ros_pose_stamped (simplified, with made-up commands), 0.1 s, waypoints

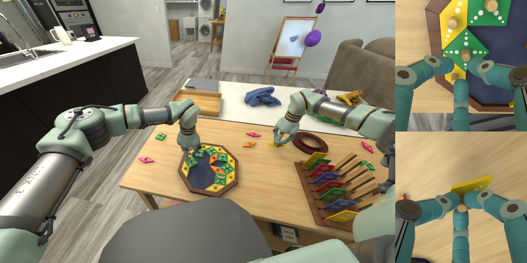R 484 -518 66, 0 0 -100, -100 -2 0, 7, tips 0 -10 146, 11 6 146, -11 6 146. L 492 -62 74, -1 1 -100, 11 -99 -1, 19, tips 0 18 146, 16 -8 147, -15 -9 147. Base. Head -12 43. Camera 107 -21 583, 71 -15 -68, -21 -98 0
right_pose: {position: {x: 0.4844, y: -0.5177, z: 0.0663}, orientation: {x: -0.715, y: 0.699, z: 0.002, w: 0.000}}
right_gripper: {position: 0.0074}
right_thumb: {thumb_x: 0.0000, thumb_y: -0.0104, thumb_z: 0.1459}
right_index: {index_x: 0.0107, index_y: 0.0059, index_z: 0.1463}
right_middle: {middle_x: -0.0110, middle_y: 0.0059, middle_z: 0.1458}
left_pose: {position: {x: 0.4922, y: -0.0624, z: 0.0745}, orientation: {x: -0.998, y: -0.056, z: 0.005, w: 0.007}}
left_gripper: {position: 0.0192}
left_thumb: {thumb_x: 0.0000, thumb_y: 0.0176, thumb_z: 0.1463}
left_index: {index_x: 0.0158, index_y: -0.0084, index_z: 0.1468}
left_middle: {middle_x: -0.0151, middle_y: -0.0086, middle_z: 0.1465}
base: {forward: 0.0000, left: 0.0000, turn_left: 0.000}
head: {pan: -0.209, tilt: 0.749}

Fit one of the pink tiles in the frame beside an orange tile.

right_pose: {position: {x: 0.4683, y: -0.4475, z: 0.0838}, orientation: {x: -0.689, y: 0.725, z: 0.002, w: 0.001}}
right_gripper: {position: 0.0000}
right_thumb: {thumb_x: 0.0000, thumb_y: -0.0060, thumb_z: 0.1438}
right_index: {index_x: 0.0041, index_y: 0.0022, index_z: 0.1427}
right_middle: {middle_x: -0.0049, middle_y: 0.0030, middle_z: 0.1424}
left_pose: {position: {x: 0.5028, y: -0.0280, z: 0.0830}, orientation: {x: -0.995, y: -0.103, z: 0.005, w: 0.007}}
left_gripper: {position: 0.0188}
left_index: {index_x: 0.0157, index_y: -0.0085, index_z: 0.1467}
left_middle: {middle_x: -0.0154, middle_y: -0.0087, middle_z: 0.1465}
base: {forward: -0.0001, left: -0.0003, turn_left: 0.000}
